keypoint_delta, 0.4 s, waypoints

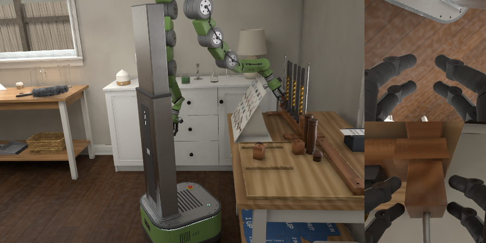R 604 538 1979, 54 84 -1, 2 0 100, 54, tips 19 -35 146, 18 35 146, -18 35 146, -18 -35 146. L -136 795 2125, -31 93 -17, -65 -34 -68, 20, tips 18 18 146, 18 -18 146, -18 -18 146, -18 18 146. Base. Camera 1402, -2 31 95, 100 5 0

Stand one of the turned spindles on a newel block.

R410382532553449485523490487t500499501i500500501m500501500r500499500 L500500500t500500500i500500500m500500500r500500500 B500500500
